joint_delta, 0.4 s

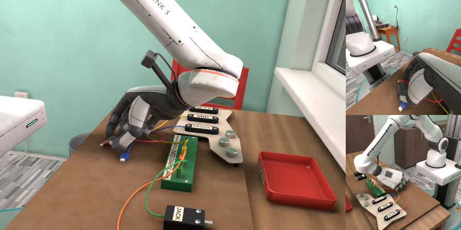R joints 1 41 91 -123 -120 109, 434 25 788, -55 -30 -78, -47 88 0, 9, tips 24 45 155, 25 88 156, 9 61 105, -14 57 94, -30 56 84. Torso joints 397. Base. Camera 645 -515 1106, -12 91 -40, 99 15 6

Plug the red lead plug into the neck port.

R500506499496507494499i500500500m500500500r500500500l500500500 B500500500
